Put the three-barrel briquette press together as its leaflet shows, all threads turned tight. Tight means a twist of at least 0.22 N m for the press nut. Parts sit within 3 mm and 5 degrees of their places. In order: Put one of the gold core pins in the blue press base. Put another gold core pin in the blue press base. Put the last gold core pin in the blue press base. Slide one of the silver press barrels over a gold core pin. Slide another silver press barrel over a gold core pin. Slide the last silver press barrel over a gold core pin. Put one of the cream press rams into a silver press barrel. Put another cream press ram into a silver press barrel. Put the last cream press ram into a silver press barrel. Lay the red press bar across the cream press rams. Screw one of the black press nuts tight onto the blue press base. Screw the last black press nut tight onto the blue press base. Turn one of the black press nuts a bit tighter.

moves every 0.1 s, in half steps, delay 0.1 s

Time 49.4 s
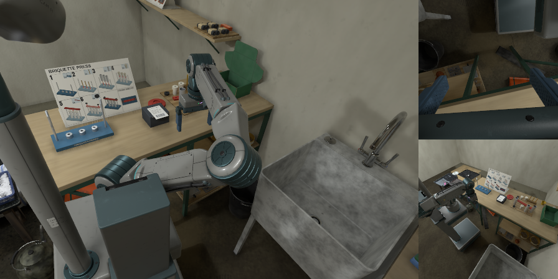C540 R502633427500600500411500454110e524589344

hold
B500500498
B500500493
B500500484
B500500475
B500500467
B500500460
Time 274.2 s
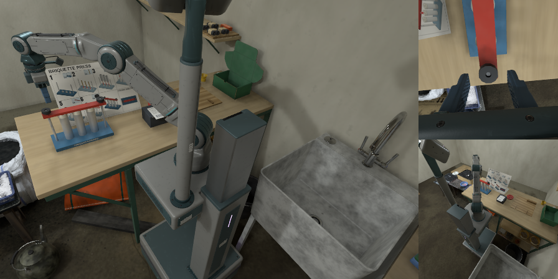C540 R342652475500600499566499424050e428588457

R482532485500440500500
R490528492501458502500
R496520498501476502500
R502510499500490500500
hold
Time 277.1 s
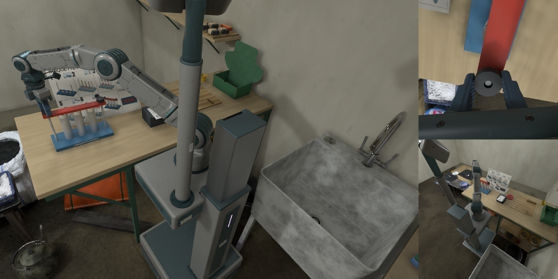C540 R338668473500600499578499437034e424596458

R500500500500610500500
R500500500500612500500
R500500500502612499500
R500500500502614499500e492502471
R500500500500614500500
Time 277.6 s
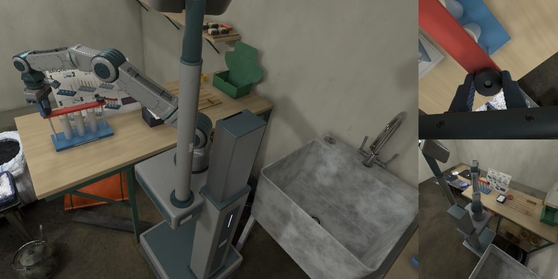C540 R338668473500600500492500400034e423595454

R500500500500612500500
R500500500500612500500
R500500500500614500500
R499500498500614500500
R499500498500608500500
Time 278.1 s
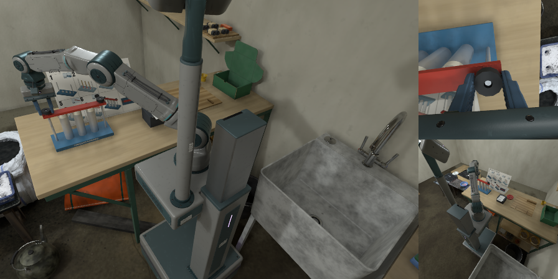C540 R338668473500600500412500453034e422595448

R500500497500582500500
R499500498500550500500
R499500498500522500500
hold
hold
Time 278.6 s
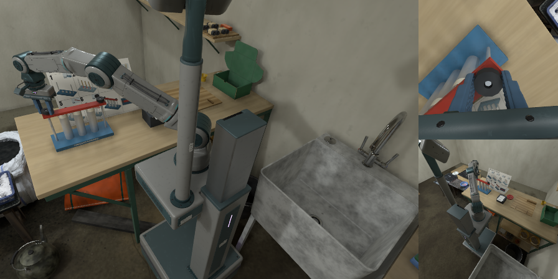C540 R338668473500600500400500502035e421596445

R499500498500510500500
R499500498500520500500
R497500500500524500500
R497500500500522500500
R497500500500516500500
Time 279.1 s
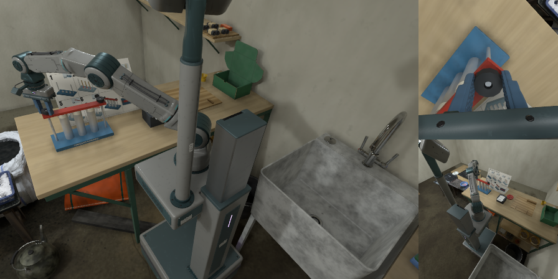C540 R338668473501600500401500515035e420596445

hold
hold
R497500500501502502510
R497500500501502502508
R500500500
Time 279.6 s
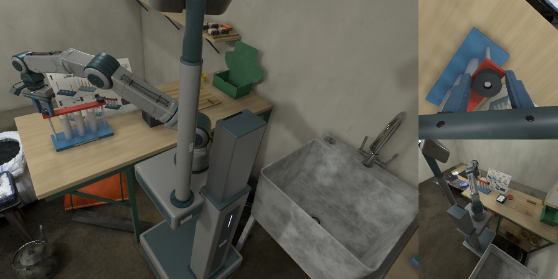C540 R338668473500600501402500520044e420596444

hold
R501496502
R500482500
R503462500500500500537
R509430499
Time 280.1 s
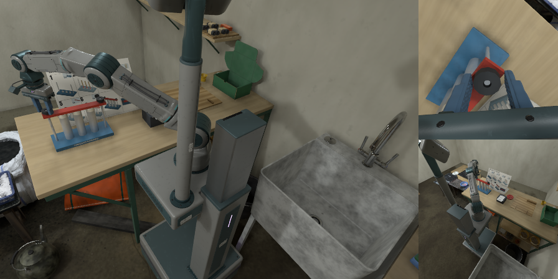C540 R338666472500600501402500520044e421596444

R519404496
R534390493
R546394490
R557412487
R561432486
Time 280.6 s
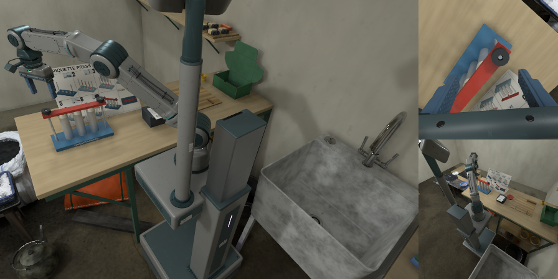C540 R346642471500600501402499520080e428585443

R551456489
R534474493
R515490497499500498500
hold
hold
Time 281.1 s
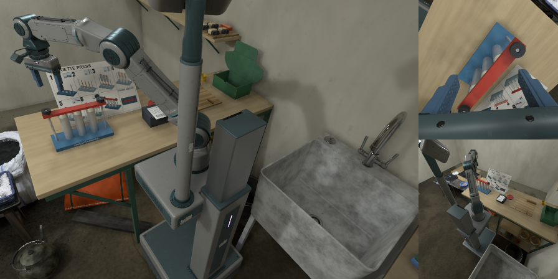C540 R355633469500600501402500520080e439573440

hold
hold
hold
hold
hold
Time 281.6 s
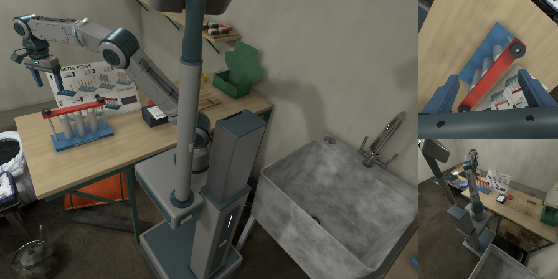C540 R355633469500600500402500520080e438573440

hold
hold
hold
hold
hold
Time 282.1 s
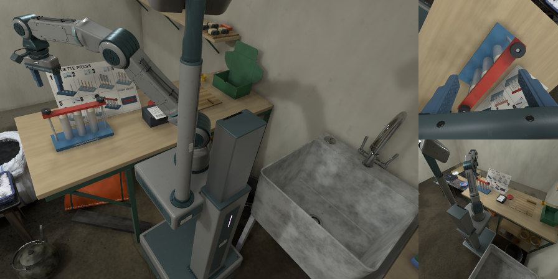C540 R355633469500600500402500520080e438573440

done
